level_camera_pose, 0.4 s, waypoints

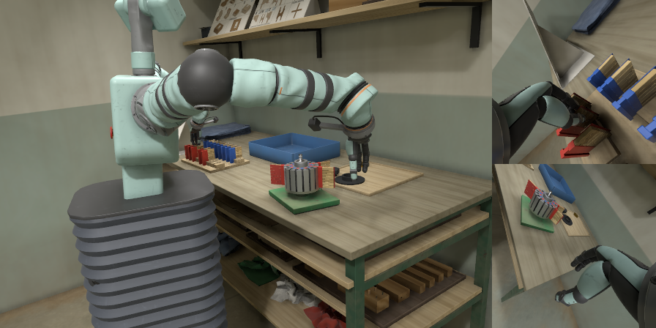R 228 262 814, 0 100 0, 48 0 88, 52, tips 13 7 105, 17 72 105, 4 72 105. L -270 388 1813, 1 100 0, 57 0 -82, 3, tips 13 -31 105, 17 -46 106, 4 -46 106. Base. Camera 1286, -2 27 96, 100 8 0
R557565453500600500548500588052t500500500i500500500m500500500 L433597703501600500557500418003t500500500i500500500m500500500 B500500500

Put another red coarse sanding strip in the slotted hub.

R557565453500600500548500588053 L433595703501600500557500418000t501484495i500509496m500505498
